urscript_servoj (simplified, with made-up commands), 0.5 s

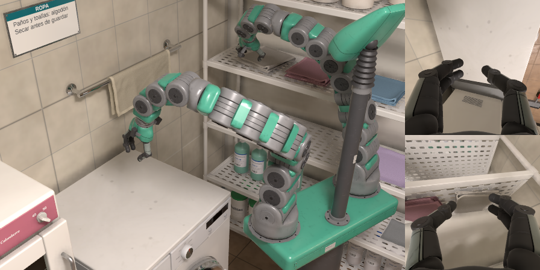R joints -18 6 -7 15 -24 29 -2, 643 -127 1227, 41 -47 -78, 87 46 18, 59, tips 0 -38 145, 12 37 147, -12 37 146. L joints 26 -3 26 22 -49 27 -13, 358 587 1141, 33 12 -94, -91 -21 -35, 33, tips 0 26 146, 12 -24 147, -12 -24 147. Camera -899 1138 2051, 71 -46 -53, -55 -84 0
right: servoj([-0.3071, 0.1132, -0.1149, 0.2638, -0.4176, 0.5053, -0.0363])
right: rq_move(137)
right: set_thumb([0.000, -0.038, 0.145])
right: set_index([0.012, 0.037, 0.147])
right: set_middle([-0.012, 0.037, 0.146])
left: servoj([0.4465, -0.0560, 0.4505, 0.3882, -0.8594, 0.4644, -0.2293])
left: rq_move(188)
left: set_thumb([0.000, 0.026, 0.146])
left: set_index([0.012, -0.024, 0.147])
left: set_middle([-0.012, -0.024, 0.147])

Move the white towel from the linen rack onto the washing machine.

right: servoj([-0.1806, 0.1591, -0.0907, 0.2447, -0.5231, 0.4933, -0.1427])
right: rq_move(136)
right: set_thumb([0.000, -0.039, 0.146])
right: set_index([0.012, 0.038, 0.147])
right: set_middle([-0.012, 0.038, 0.146])
left: servoj([0.4487, 0.0019, 0.4761, 0.2894, -0.9588, 0.5752, -0.6112])
left: set_index([0.012, -0.025, 0.147])
left: set_middle([-0.012, -0.025, 0.147])
